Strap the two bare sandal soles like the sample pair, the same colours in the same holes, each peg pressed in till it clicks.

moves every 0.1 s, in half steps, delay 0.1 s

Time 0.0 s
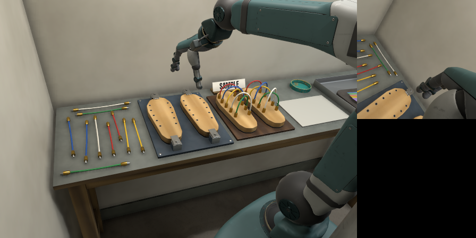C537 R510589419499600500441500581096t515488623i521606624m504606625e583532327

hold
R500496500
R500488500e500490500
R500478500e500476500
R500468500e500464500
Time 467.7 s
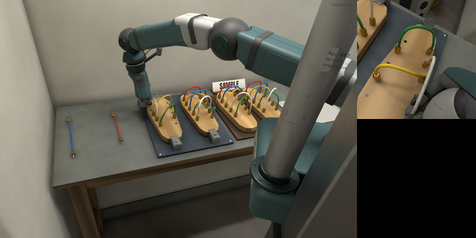C537 R479636455510587549514548413000t516540625i521555625m504550622e533553401

R504458495507508505500
R511454489512520509500
R515458484515528512500
R515468482516532515500
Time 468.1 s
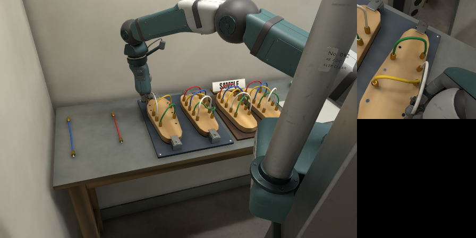C537 R480628453511584553504553415000t517540625i521554625m504550622e535542399

R515474482516532515500
R515476482513534516500
R515476482513534518500
R513476482513532518500
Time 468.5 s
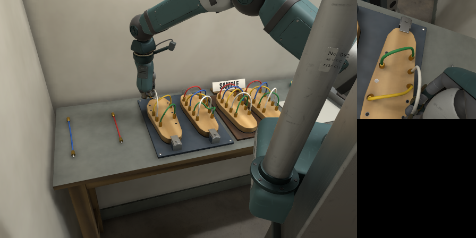C537 R484622450515580559478561423000t517540625i521554625m504550622e540525394

R513476482510532519500
R513476482510532519500
R515476482507532520500
R515476482507532520500
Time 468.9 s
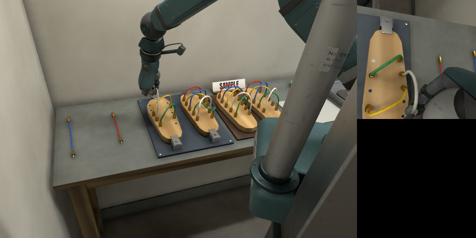C537 R486617447518577561453561436000t517540625i521554625m504550622e546513390

R515476484507532522500
R515476484506532524500
R515480482504532523500
R517486479503530525500
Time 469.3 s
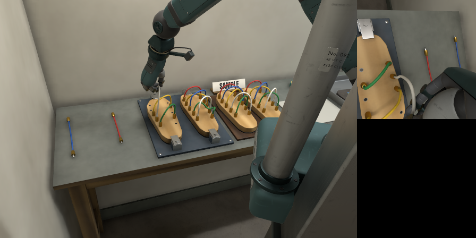C537 R490612443520577560431555453000t517540625i521554625m504550622e552504385

R518492477505528526500
R520494476504528527500
R521498474504526529500
R521502474504526529500
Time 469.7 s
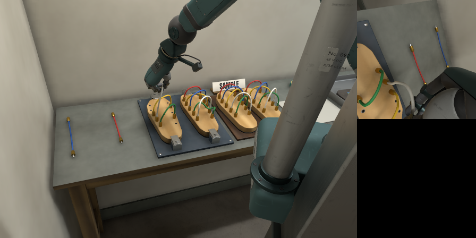C537 R493611439518579558414541471000t517540625i521554625m504550622e559497380

R522504472501524530500
R523502473501524530500
R523504473500522532500
R523504474500522532500
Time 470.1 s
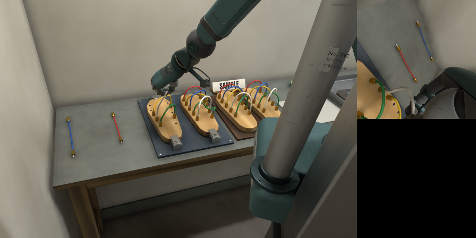C537 R498611433510581557403521488000t516540625i521554625m504550622e563493376

R523504474498520533500
R523504474498520533500
R522506476496520533500
R521508480492520531500
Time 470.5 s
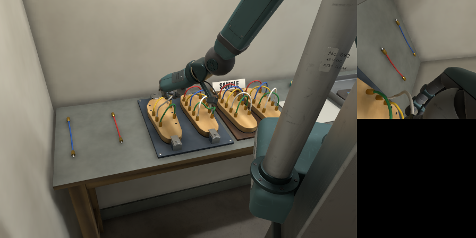C537 R502613427499583556400497503000t516540625i521554625m504550622e566491374

R517512485489522530500
R514514491483524528500
R510518495480524524500
R506520500477524521500
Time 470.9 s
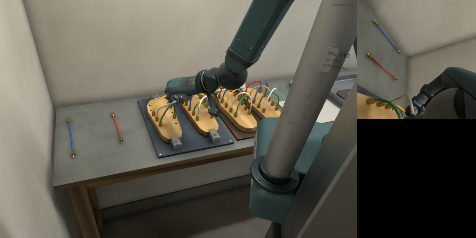C537 R505615424490587549405477520000t516540625i521554625m504550622e565492376

R506522502476524519500
R507522503476524519500
R507522503478524519500
R507524503478524519500
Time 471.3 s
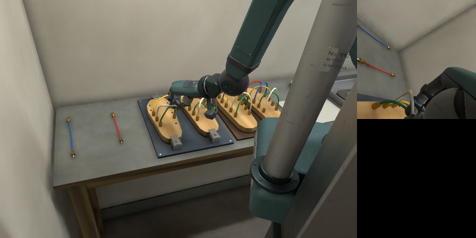C537 R506620424484592536414470541000t516540625i521554625m504550622e562495379

R506528502478522519500
R503530503480520518500
R503524503487514512500
hold
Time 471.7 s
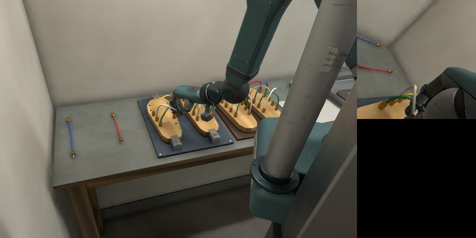C537 R506626424477594525426466558000t516540625i521554625m504550622e558499384

hold
hold
hold
R500500500490508505500
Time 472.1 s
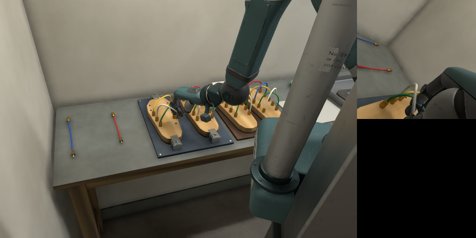C537 R507626424476594524427466559000t516540625i521554625m504550622e557500385

R503502499477518510500
R504502500473524515500
R504502501475522514500
R502502501484514509500
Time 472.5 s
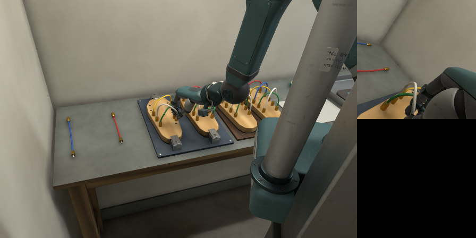C537 R507627424471595513438471572000t516540625i521554625m504550622e558500385

hold
hold
R504502501
R504504500500500500500
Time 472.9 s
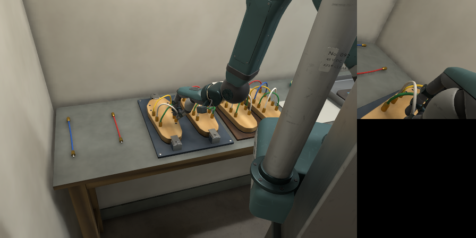C537 R507627424469594510441473576000t516540625i521554625m504550622e558500385

R504506500
R502508501
R500510500
R499512502
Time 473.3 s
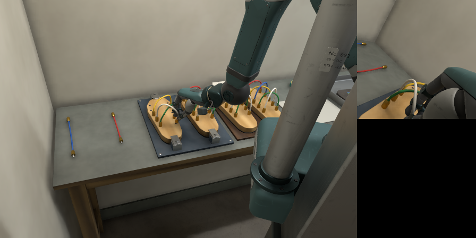C537 R507629424469595510442473576000t516540625i521554625m504550622e558501386

R497512507500500496500
R496512516497498490500
R494514521496496483500
R493514523495494479500
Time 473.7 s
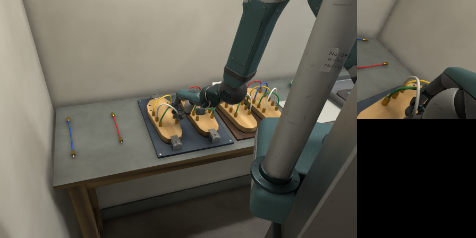C537 R507630426473596509440476576000t517539625i521552624m504550622e557502387

R493512519495492479500
R496506511497490480500
R496504505498486478500
R495504502498486478500
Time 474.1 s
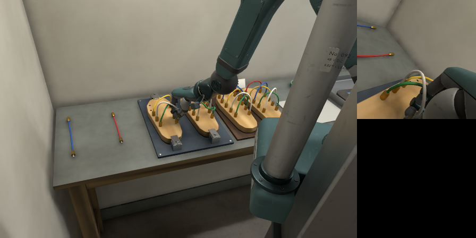C537 R506632429487599505432487573000t517540625i521551623m504550621e558501387

R496504500496484477500
R496504500497484480500
R496504499499488487500
hold
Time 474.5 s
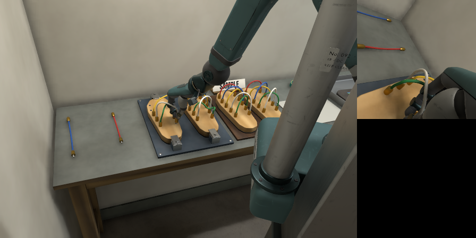C537 R506632429500600503424498565000t517540625i521551623m504550621e559500386

hold
R500504500
R500506500
R500512500
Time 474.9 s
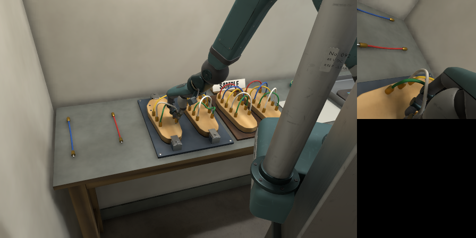C537 R506632429501600503423499564000t517540625i521551623m504550621e559500386

R501518498
R501522498
R501520498
R501516498t499503498i499498499
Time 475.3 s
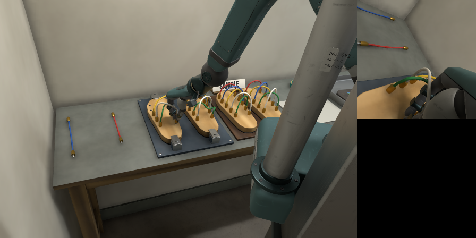C537 R506634429501600503423499564000t517539625i521551623m504549621e558501387

Rt498502498m500502501
Ri500499500m500502502
Rt498505498
Rt498507498
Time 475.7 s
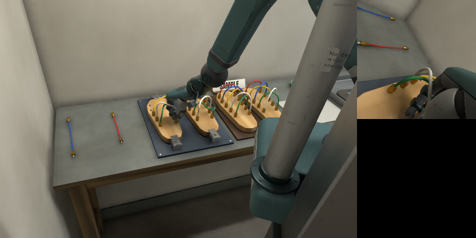C537 R506634429501600503423499564000t517539624i521551624m504549621e557502387

R503514497t497505499i500498499
R503518497
R503522497
R503526497t496501500
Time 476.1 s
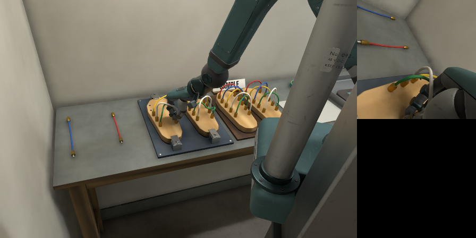C537 R506634429501600504423498564000t517541624i522553624m504550622e557502387

Rm500501501
R501522496497500497500t496502500i500497499
R501516496t496503500
Rt496505499
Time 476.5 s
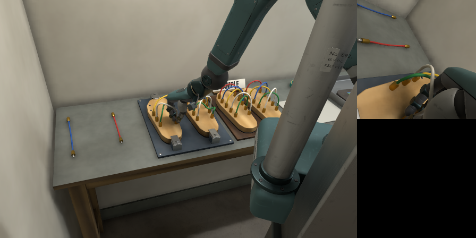C537 R506636429501600503423499564000t516539625i522553624m504550622e556503388

Rt497507498i499498499
R501514498t501502499i499504501m500502504
R500506500
R497500501m500501503
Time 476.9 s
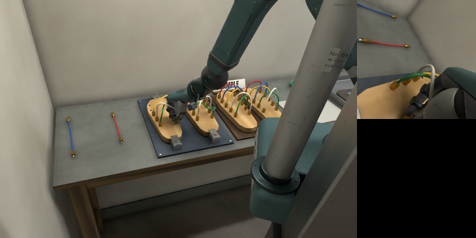C537 R506636429501600503423499564000t515539625i522554624m504550623e556503388

R497496501i500503501m500498502
R497494501t500501500m500497502
R498492499t500504499i500499500m500501500
R498492499t500506498i499497499m500501499
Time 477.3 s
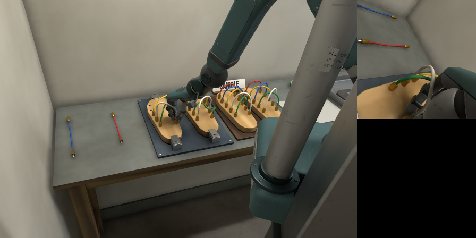C537 R506635429502600502423500564000t515539625i521557625m504547626e557502387

hold
Rt500505499
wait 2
R497496503
R495496507t500500499i500502500m500505500
